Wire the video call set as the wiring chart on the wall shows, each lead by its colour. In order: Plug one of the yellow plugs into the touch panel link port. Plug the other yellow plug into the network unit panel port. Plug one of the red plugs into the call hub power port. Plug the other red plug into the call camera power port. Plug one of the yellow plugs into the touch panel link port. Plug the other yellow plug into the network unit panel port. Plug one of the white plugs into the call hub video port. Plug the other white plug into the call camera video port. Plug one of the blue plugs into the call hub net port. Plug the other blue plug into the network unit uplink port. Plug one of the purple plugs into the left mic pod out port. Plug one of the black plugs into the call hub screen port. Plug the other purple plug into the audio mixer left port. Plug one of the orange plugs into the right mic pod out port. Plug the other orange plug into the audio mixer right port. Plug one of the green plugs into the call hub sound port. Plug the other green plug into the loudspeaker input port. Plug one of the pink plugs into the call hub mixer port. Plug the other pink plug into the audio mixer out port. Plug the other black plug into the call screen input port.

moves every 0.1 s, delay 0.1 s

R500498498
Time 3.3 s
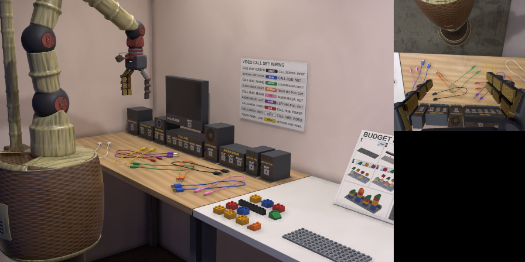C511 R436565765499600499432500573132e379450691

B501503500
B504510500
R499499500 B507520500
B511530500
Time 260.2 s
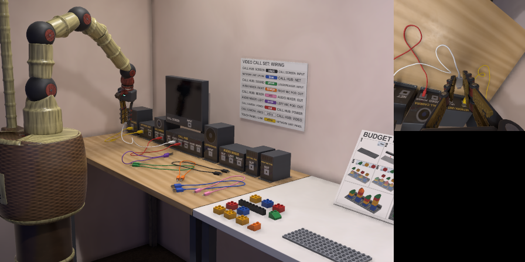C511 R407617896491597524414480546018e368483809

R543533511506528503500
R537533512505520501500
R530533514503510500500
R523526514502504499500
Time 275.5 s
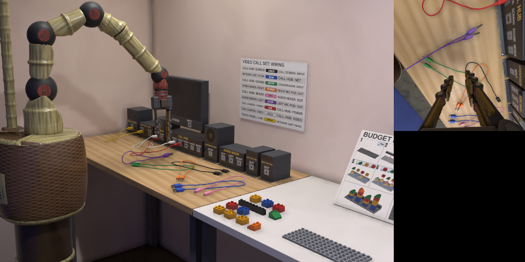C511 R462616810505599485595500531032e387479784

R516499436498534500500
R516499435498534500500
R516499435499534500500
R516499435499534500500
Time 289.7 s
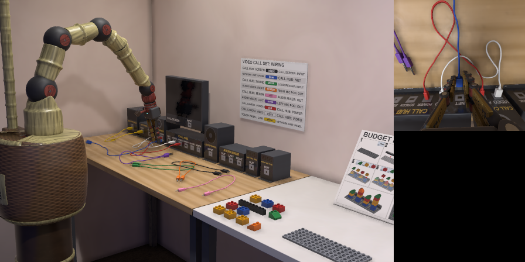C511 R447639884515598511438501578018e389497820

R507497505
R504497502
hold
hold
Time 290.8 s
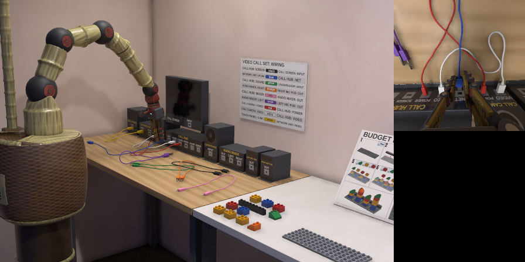C511 R450639886516598512438500578018e390498820

hold
hold
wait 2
R505498503499499501500
R510498507499498502500
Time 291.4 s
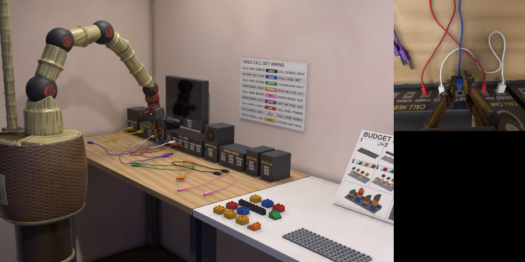C511 R450639886515598511438501578018e391498820

R511498508
R509498505
R505497502
R504498502
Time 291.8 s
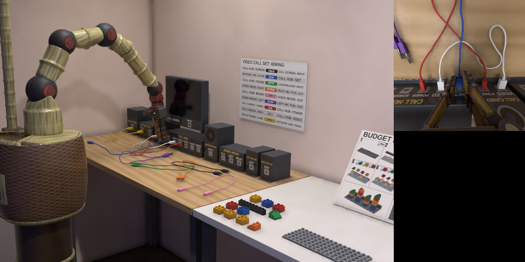C511 R454639889513599510437500577018e393500822

hold
hold
R503498502
R505498503
R507499505
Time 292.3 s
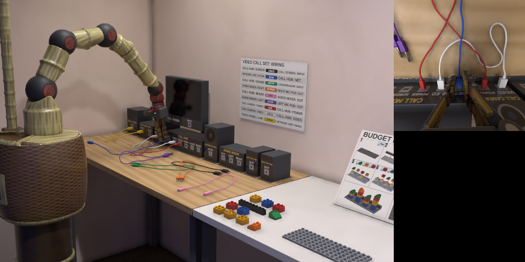C511 R455639890513599510437500577018e394502823

R508499506
R508499505
hold
R501499500
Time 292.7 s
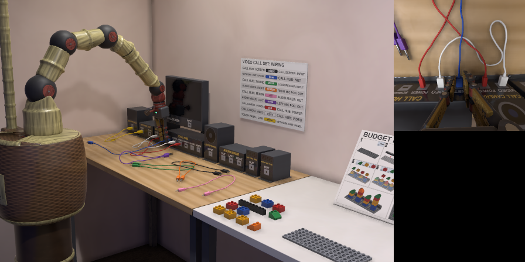C511 R456639891512599510437500577018e395503824

R498499498
hold
R498498497
hold
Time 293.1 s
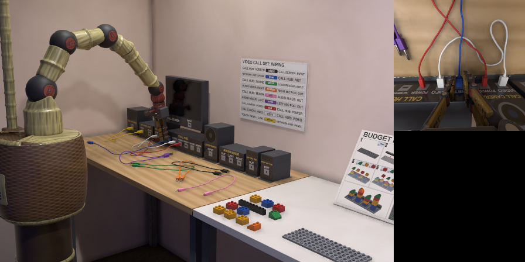C511 R456639891513598511437500577018e394502823

hold
R499498498
R499498499500500500514
hold
hold
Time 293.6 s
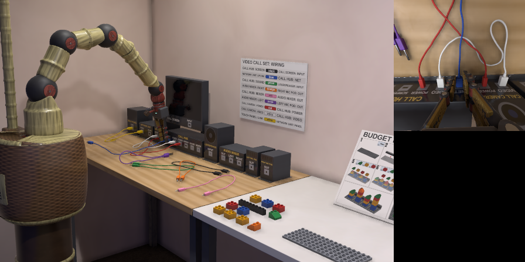C511 R456639891514598511437500577018e394501823

hold
hold
R501498499
R500496498
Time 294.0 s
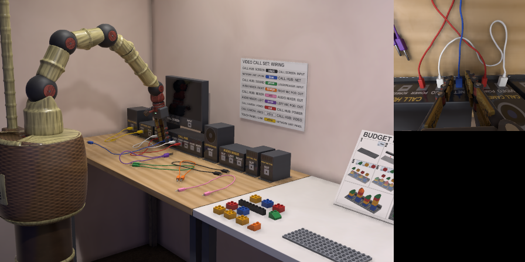C511 R455639891514598511437500577032e394501823

R497485496
R492471494
R486459495500496500500
R479455497500491500500
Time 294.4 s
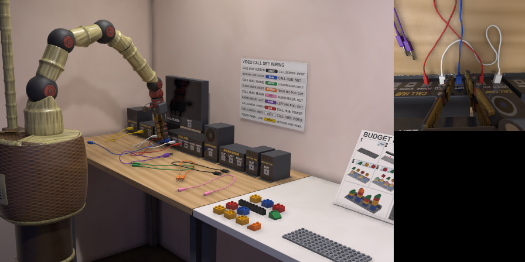C511 R453631889514598511436500577032e392497820

R466460502500484500500
R454471507499477500500
R445485510499471500500
R441495511500468501500
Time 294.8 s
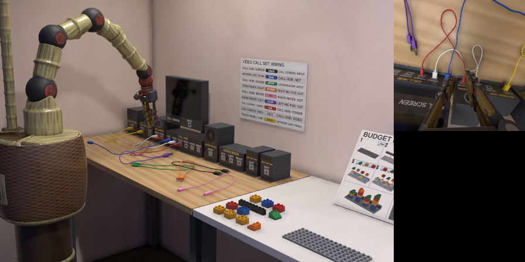C511 R437616891511598515417501556032e381484815

R440499510500468501500
R440499510500468501500
R439499510500467501500
R439499510500467501500
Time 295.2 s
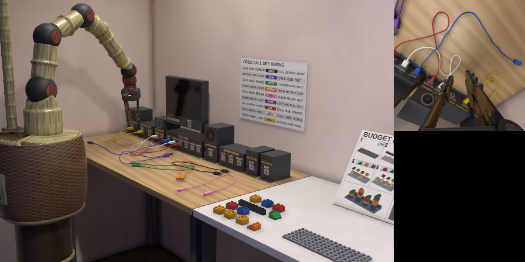C511 R411616896503598518401501511032e370479814

R439499511500468501500
R439499511500468501500
R439499511500467501500
R439502511500467502503
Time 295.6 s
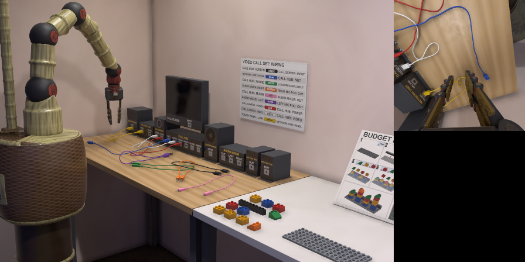C511 R384616900494598517407501463032e361478815

R444513510501470502503
R450526508501474501503
R461534506500479501503
R472535504500485501503
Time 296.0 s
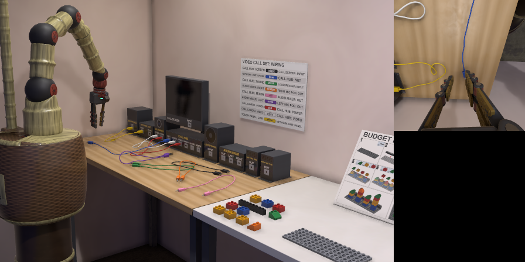C511 R361624905487598513430500428032e353481821

R482529502501490501500
R489520500501494501500
R495510500
R498504499
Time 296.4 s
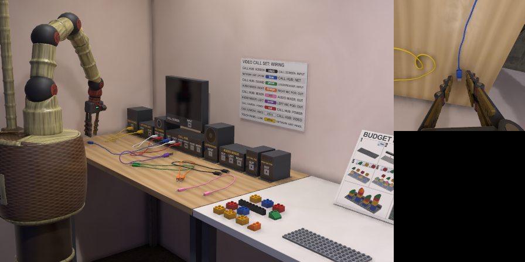C511 R354635906485598511441500420035e351489828

hold
hold
R500498498500499500500
hold
hold
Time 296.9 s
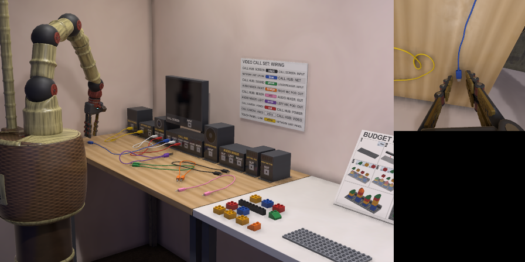C511 R354636906484598511441500419035e352490829

R500512500500501500492
R500525500
R500526499
R500517500
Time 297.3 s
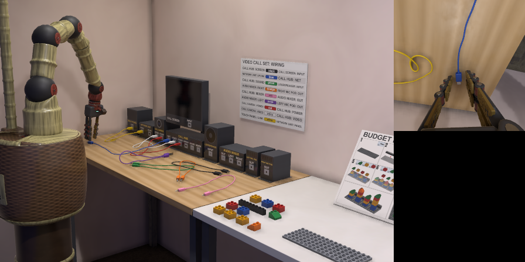C511 R354642906484598510441499420035e352494832

R500508498
R500502498501500500468
hold
hold
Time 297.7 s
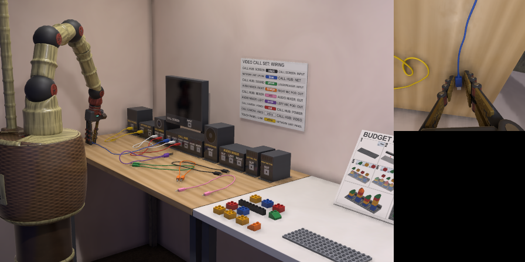C511 R354646906484598510440499420024e353497834

R501501500
hold
hold
R500498499
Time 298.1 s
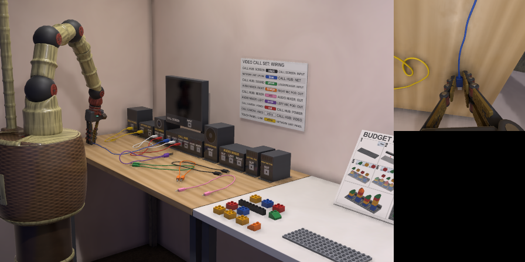C511 R354646906484598510440499420018e353497834

R500484499
R502467498501502500500
R509453496501511500500
R517450493500520500500
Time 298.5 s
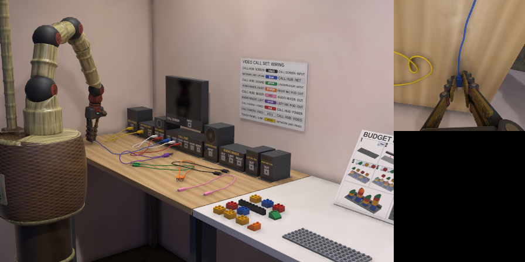C511 R355640907485598512439500420018e352492830

R525447492499528500500
R530448492499533501500
R532452494499535501500
R533460496499536500500
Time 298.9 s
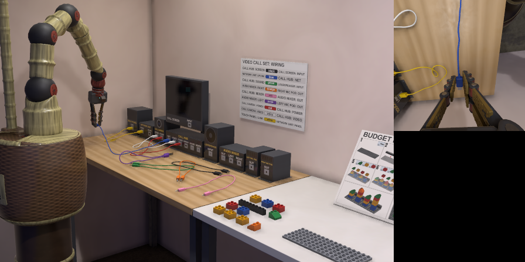C511 R364618904490598518414500450018e353478818

R535473499499536500500
R537485503499536500500
R539501507499536500500
R540513510500536499500
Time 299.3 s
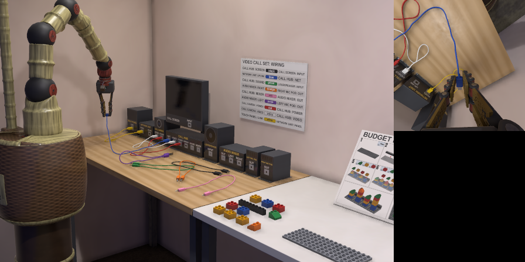C511 R379606904499598519400499501018e355473813

R541526513501536499500
R543533515501536499500
R543537515500535500500
R541537516501532499500
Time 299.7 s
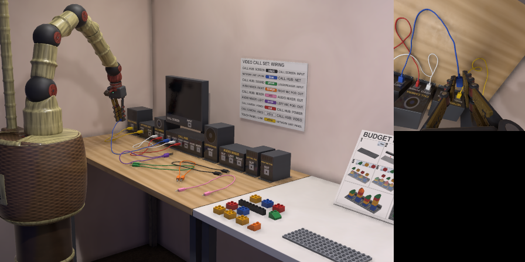C511 R397617910509598516415500552018e362482823

R535539516501522499500
R529538515501511499500
R523529514501505499500
R518517512
